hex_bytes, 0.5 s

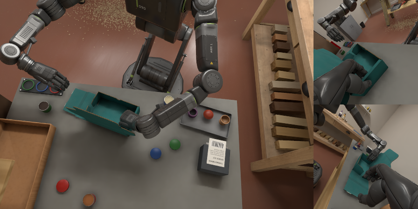R -401 894 465, 29 95 -11, 88 -31 -35, 49, tips 15 15 124, 21 79 126, 4 79 125, -12 80 122, -27 82 109. L -72 957 298, -1 100 0, 81 0 -59, 2, tips 19 -39 124, 21 -58 126, 3 -54 124, -12 -50 121, -28 -53 109. Base. Camera 1009, 4 92 38, 100 -4 0

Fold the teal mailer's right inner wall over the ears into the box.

717A0C9098EB7D470EBF97FF8A680480074E7FD80075580180075480080175E8008017FC7FE800800800FFF800800800800800800800800800800800800800800800800800800
